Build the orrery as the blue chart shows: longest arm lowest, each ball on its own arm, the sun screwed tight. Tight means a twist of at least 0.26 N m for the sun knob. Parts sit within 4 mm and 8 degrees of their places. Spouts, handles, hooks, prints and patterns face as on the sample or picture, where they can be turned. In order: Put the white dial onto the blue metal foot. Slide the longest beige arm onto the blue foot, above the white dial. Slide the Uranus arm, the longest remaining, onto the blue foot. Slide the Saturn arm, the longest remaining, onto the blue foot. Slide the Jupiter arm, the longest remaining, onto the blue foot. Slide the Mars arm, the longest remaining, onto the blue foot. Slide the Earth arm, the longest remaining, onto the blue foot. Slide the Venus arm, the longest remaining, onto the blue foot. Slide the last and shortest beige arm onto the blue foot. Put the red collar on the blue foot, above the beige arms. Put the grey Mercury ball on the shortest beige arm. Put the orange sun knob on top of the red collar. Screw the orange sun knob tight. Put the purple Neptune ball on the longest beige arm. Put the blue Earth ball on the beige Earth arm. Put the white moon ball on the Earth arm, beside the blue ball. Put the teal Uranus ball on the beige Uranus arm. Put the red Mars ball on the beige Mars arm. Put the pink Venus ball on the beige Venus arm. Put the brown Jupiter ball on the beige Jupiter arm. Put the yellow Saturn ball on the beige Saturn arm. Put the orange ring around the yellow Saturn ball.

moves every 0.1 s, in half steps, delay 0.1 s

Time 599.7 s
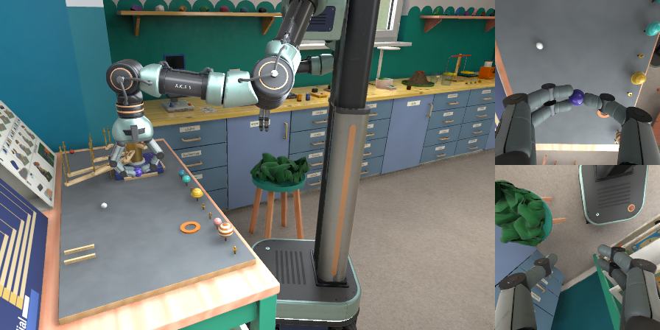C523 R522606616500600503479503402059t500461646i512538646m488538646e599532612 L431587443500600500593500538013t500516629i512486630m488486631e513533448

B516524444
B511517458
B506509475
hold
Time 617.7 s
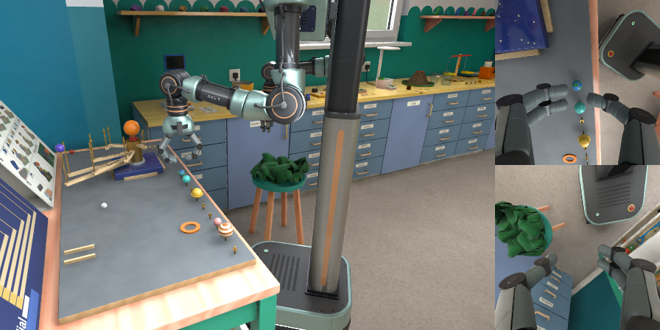C523 R525606612501600503465503406059t500461646i512538646m488538646e601532595 L451599492500600500596500528024t500521630i512480631m488480631e527549469

hold
hold
hold
L498500499
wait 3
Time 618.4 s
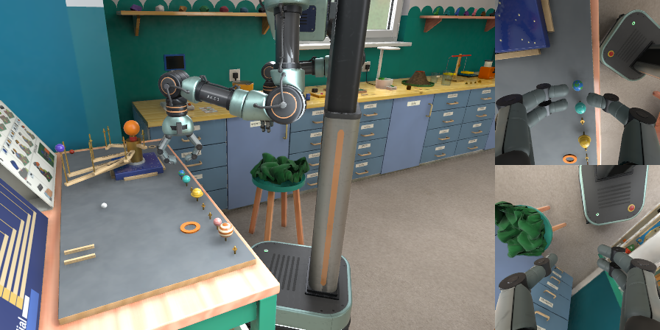C523 R525606612501600503465503406059t500461646i512538646m488538646e601532595 L451599492500600500596500528024t500521630i512480631m488480631e526549469

L500506500
L501514498
L501528498
L501538498
L501538498
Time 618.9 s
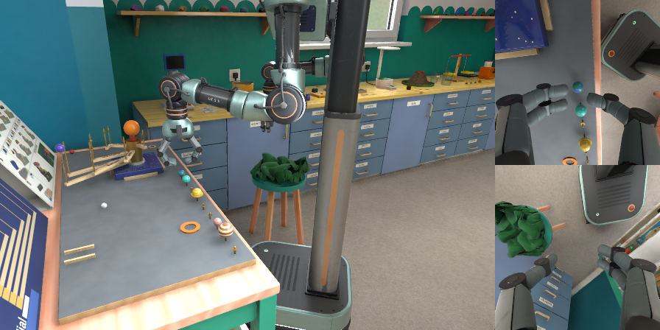C523 R525606612501600503465503406059t500461646i512538646m488538646e601532595 L451602491500600500596500528024t500521630i512480631m488480631e527549469

L500528500
L500520500
L500514500
hold
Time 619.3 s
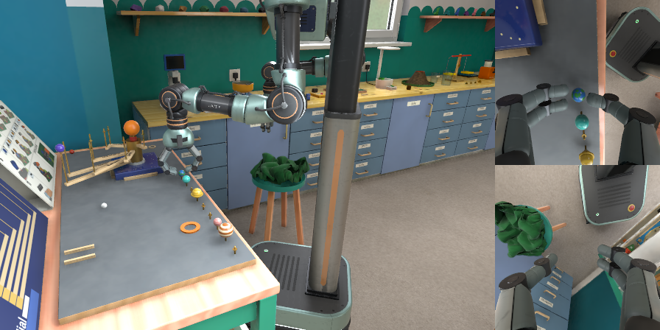C523 R525606612501600503465503406059t500461646i512538646m488538646e601532595 L451609491500600500596500528024t500521630i512480631m488480631e527550470

hold
hold
Lt500495500i500505500m500506500
hold
Lt500495500i500505500
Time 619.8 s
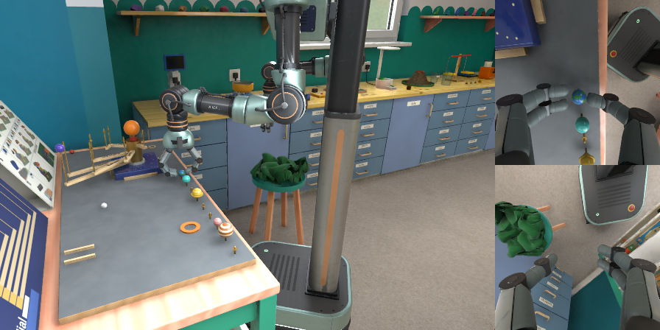C523 R525606612501600503465503406059t500461646i512538646m488538646e601532595 L451610491500600500596500528019t500519630i512483631m488482631e527550470

Lt500502500i500505500m500505500
Lt500500499i500501499m500501499
Lt500498497i500501498m500502498
Lt500493497i500503498m500504498
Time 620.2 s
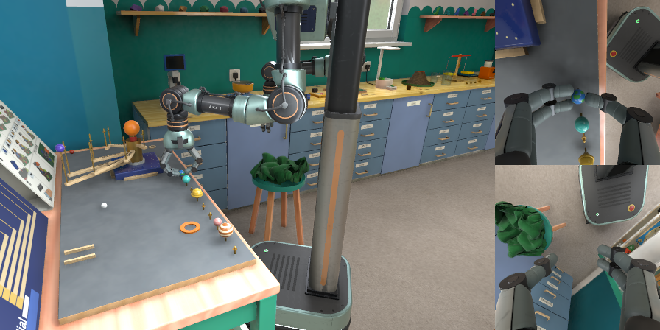C523 R525606612501600503465503406059t500461646i512538646m488538646e601532595 L451610491500600500596500528014t500518630i512487630m488487631e527550470

Lt500494498
hold
L500500500i500504499
hold
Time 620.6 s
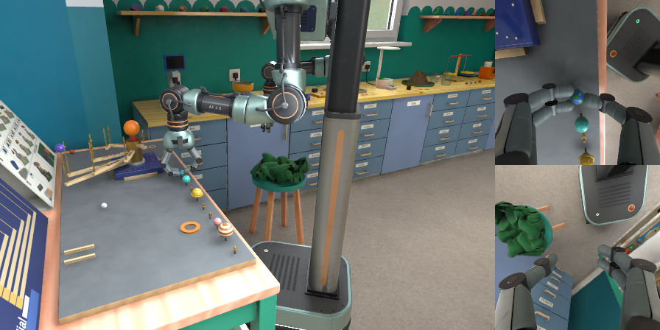C523 R525606612500600503465503406059t500461646i512538646m488538646e601532595 L451610491500600500596500528011t500516629i512487630m488488630e527550470

hold
hold
L500492500
L500482500
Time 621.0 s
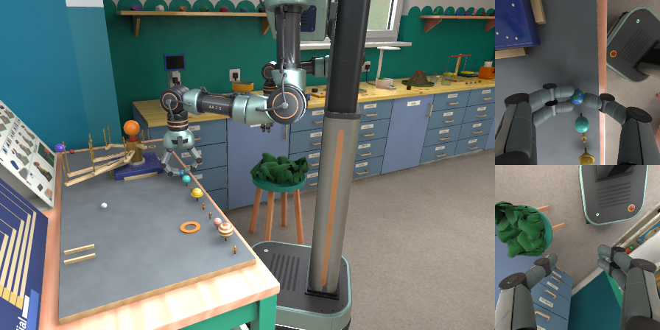C523 R525606612500600503465503406059t500461646i512538646m488538646e601532595 L451610491500600500596500528011t500516629i512488630m488488630e527550470

L498476499
L495472497500502500500
L481464489500506500500
L466458479500510500500
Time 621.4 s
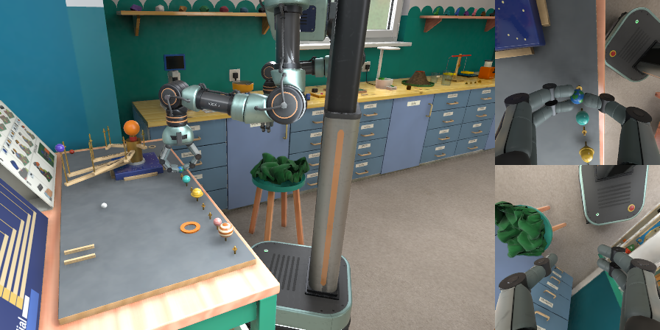C523 R525606612501600503465503406059t500461646i512538646m488538646e601532595 L450605491500600500596500527011t500516629i512487631m488488630e527549469

L444450466498514499500
L428446456498518499500
L418444450500520500500
L415442451500522500500
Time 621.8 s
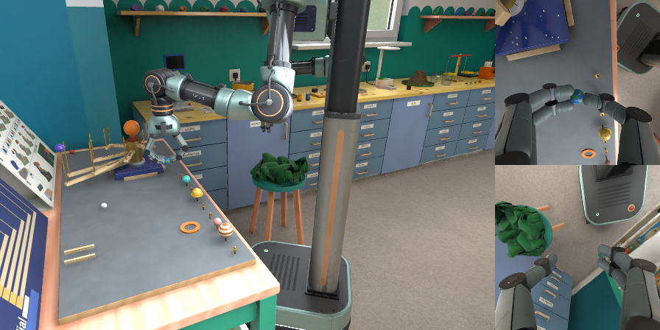C523 R525606612500600503465503406059t500461646i512538646m488538646e601532595 L440596485500600499598500518011t500516629i512487631m488488630e515547462

L413442454500522500500
L414442461500524500500
L412444479500528500500
L408442500499532502500
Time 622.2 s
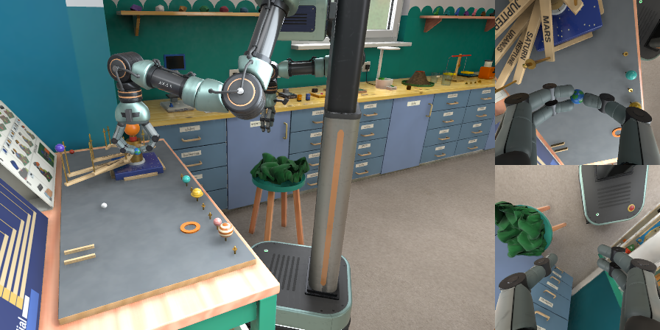C523 R525606612501600503465503406059t500461646i512538646m488538646e601532595 L420583474501600500600499500011t500516629i512487631m488488630e493540456

L414448534499532502500
L424456559499532502500
L437464584500532500500
L452474597499530502500
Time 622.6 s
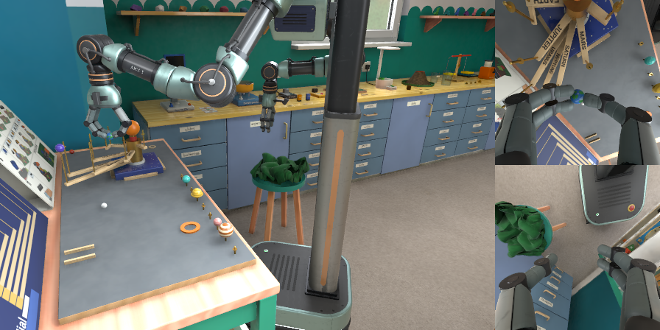C523 R525606612501600504465504406059t500461646i512538646m488538646e601532595 L404575480500600500598500480011t500516629i512487631m488488630e480537467

L462480604499526502500
L467484604499524502500
L470486594500522500500
L477490580500518500500
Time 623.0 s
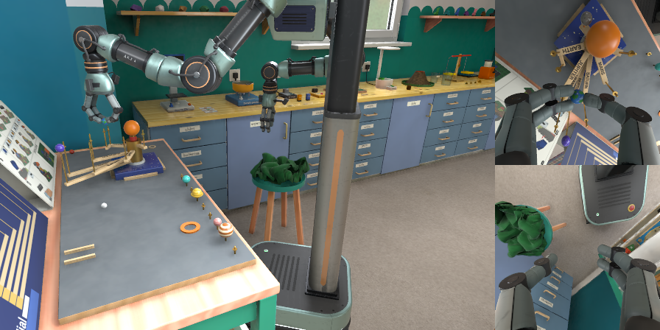C523 R525606612501600503465503406059t500461646i512538646m488538646e601532595 L394570503500600500591500459011t500516629i512487631m488488630e469531491

L484492553501512503500
L491494534501508503500
L498498515
L501502503i500504497m500503498
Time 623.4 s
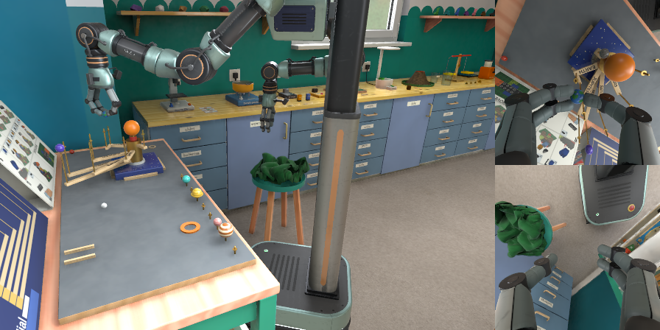C523 R525606612501600503465503406059t500461646i512538646m488538646e601532595 L391569513500600500588500452011t500516629i512487631m488488630e467528496

L501504498
hold
hold
hold
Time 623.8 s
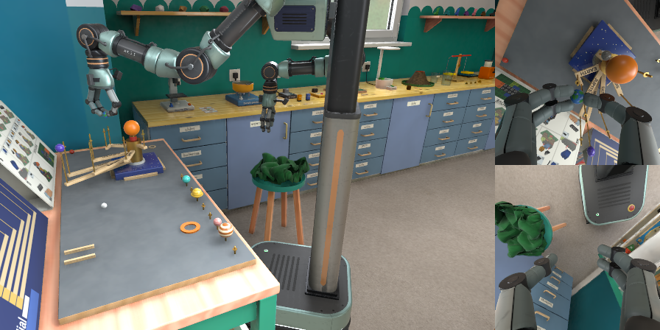C523 R525606612501600503465503406059t500461646i512538646m488538646e601532595 L391570513500600500588500452011t500516629i512487630m488488630e467528497

hold
hold
L504496498
hold
L503498499
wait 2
L502506501
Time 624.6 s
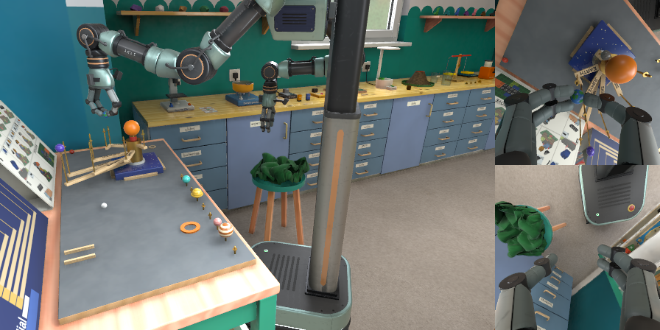C523 R525606612501600503465503406059t500461646i512538646m488538646e601532595 L391570513499600500588500452011t500516629i512487630m488488630e467529497

L502516501
L503526499
L503530499
L503526499
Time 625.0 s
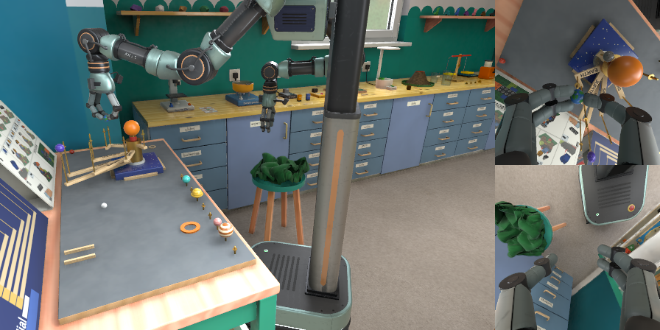C523 R525606612501600503465503406059t500461646i512538646m488538646e601532595 L391575513500600500588500452011t500516629i512487630m488488630e468529497

L503518499
L503514499
L503512499
L503508499
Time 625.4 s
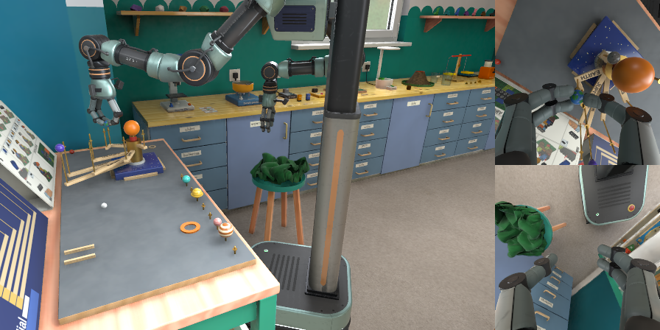C523 R525606612501600503465503406059t500461646i512538646m488538646e601532595 L391578513499600500588500452010t500515628i512487630m488488630e468530497

hold
hold
Lt500493497i500508495m500507496
Lt500487493i500513492m500512493
Lt500485491i500515491m500514492
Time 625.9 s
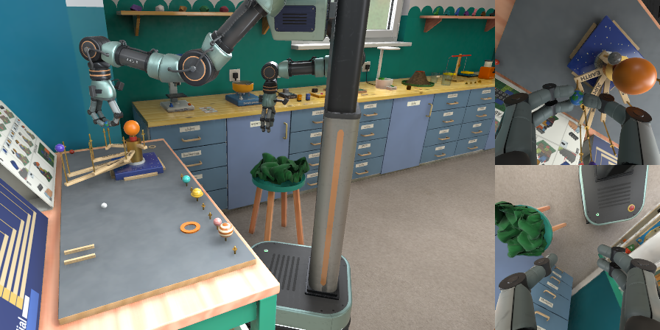C523 R525606612501600503465503406059t500461646i512538646m488538646e601532595 L391578513499600500588500452010t500515628i512488630m488488630e468530497

Lt500484491i500516491m500515492
L503504499
L503510499
L501512498m500515491
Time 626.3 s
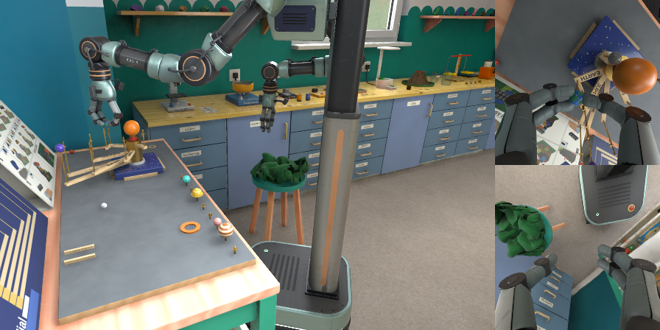C523 R525606612501600503465503406059t500461646i512538646m488538646e601532595 L391579513499600500588500452009t500514628i512488630m488488630e468530497

L501510498
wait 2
L503510499
L503514499501502498500
L503512499501516498500
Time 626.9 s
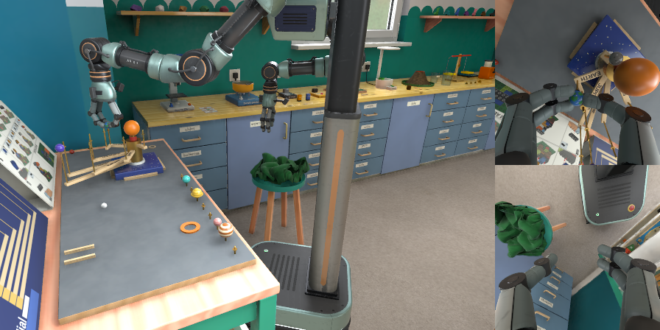C523 R525606612501600503465503406059t500461646i512538646m488538646e601532595 L391580513499600500588501452009t500514628i512488630m488488630e468530497

L501508498500532500500
L501506498500550500500
L501506498498562499500
L501506498498560499500
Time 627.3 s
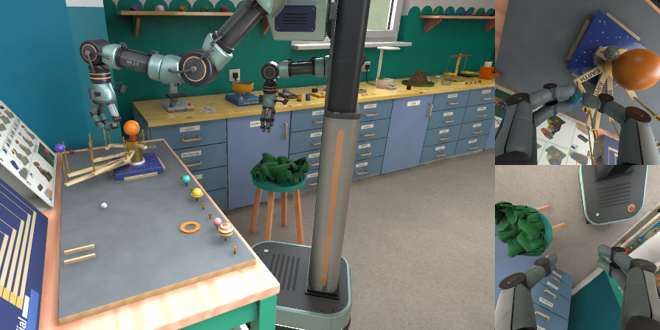C523 R525606612501600503465503406059t500461646i512538646m488538646e601532595 L391580513499600500577501436009t500514628i512488630m488488630e468530496

L500506500500542500500
L503506499500504500500
L503504499500466500500
L502506501501426498500t500485492i500515490m500515490
